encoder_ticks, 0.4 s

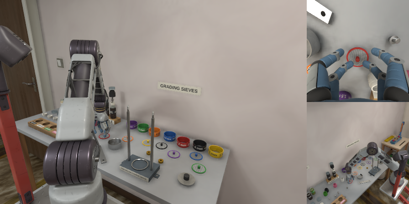R joints -38 41 98 0 40 -52, 730 364 38, 0 0 -100, 0 100 0, 65, tips 18 -41 147, 18 41 146, -18 19 147, -18 -19 147. Torso joints 430. Base. Camera 6 -414 599, 83 46 -32, 49 -87 3
1611,2520,3167,2053,2505,1457,65,18,-41,147,18,41,146,-18,19,147,-18,-19,147,430,0,0,2048

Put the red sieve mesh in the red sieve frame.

1611,2539,3167,2052,2486,1456,65,18,-40,147,18,41,146,-18,20,147,-18,-20,147,430,0,0,2048
